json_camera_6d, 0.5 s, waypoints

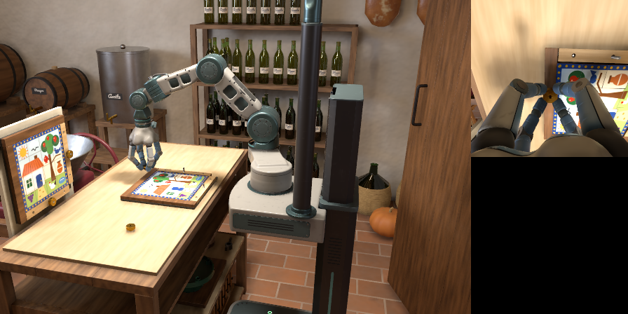R -346 32 1667, -1 93 35, 54 30 -79, 22, tips 0 -20 157, 22 0 157, 0 21 158, -19 0 157. Base. Camera 1510, 0 -94 -35
{"arm": {"position": [-0.346, 0.032, 1.667], "rotation": [0.844, -0.184, 0.504, 0.537, 0.303, -0.787], "gripper": 0.022, "thumb": [0.000, -0.020, 0.157], "index": [0.022, 0.000, 0.157], "middle": [0.000, 0.021, 0.158], "ring": [-0.019, 0.000, 0.157]}, "base": [0.000, 0.000, 0.000]}

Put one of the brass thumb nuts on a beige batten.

{"arm": {"position": [-0.226, 0.021, 1.698], "rotation": [0.654, -0.269, 0.707, 0.757, 0.228, -0.613], "gripper": 0.008, "thumb": [0.000, -0.004, 0.149], "index": [-0.002, 0.000, 0.145], "middle": [0.001, -0.003, 0.145], "ring": [0.001, 0.000, 0.145]}, "base": [0.000, 0.000, 0.000]}
